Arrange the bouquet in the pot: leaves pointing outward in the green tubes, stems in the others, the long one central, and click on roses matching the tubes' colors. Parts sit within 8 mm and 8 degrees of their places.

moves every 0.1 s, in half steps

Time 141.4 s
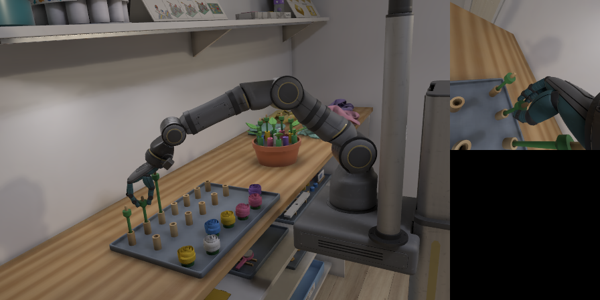C518 R434607482500600500400500499016t513525604i520553606m505554606e536543498

R502454503i499493498m500493497
R501420504
R501394504500502500500t501512497
R504374512500504500500
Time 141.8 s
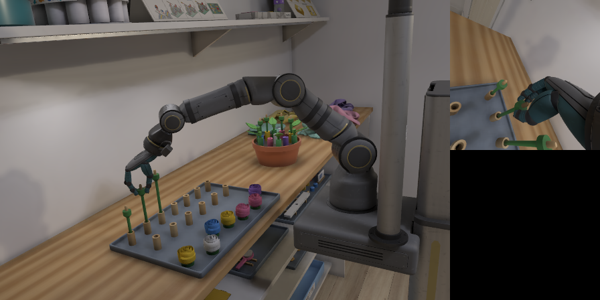C518 R434596483500600500400500499015t513525604i520552605m505553605e537541498

R509366523500508500500
R514368541500510500500
R521374558500512500500
R528388578500512500500
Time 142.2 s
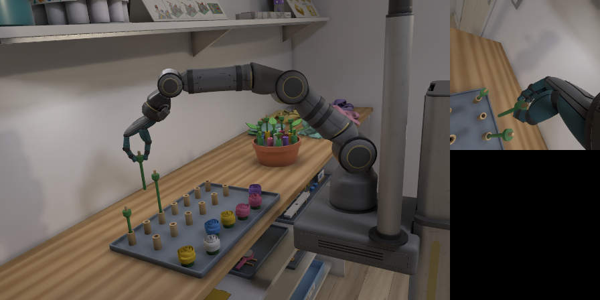C518 R436574488500600500400500505015t513525604i520552605m505553605e539539499

R535402595500512500500
R543420609500512500500
R550438616500512500500
R556456622500514500500
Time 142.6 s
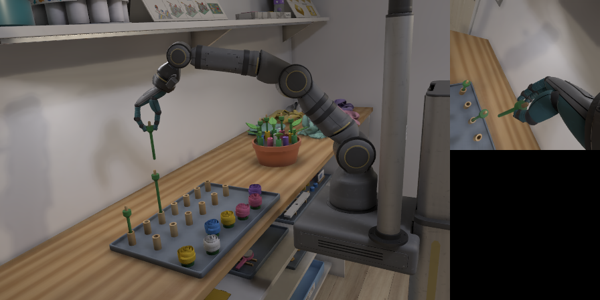C518 R443559505500600500401500512015t513525604i520552605m505553605e544536504

R560470624500512500500
R564482626500512500500
R569490625500512500500
R573500625500512500500
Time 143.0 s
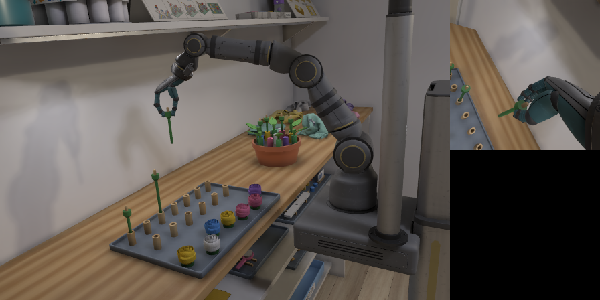C518 R454555526500600500402500519015t513525604i520552605m505553605e554530509

R575506621500514500500
R578512618500512500500
R580516615502512499500
R587520613502512499500
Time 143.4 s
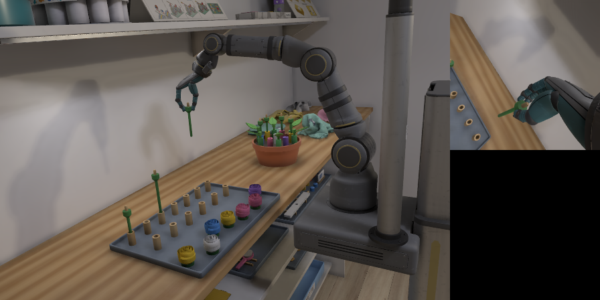C518 R467556547499600500404499527015t513525604i520552605m505553605e563527511

R589522609502512499500
R592524607500514500500
R594526603500512500500
R597526600500512500500
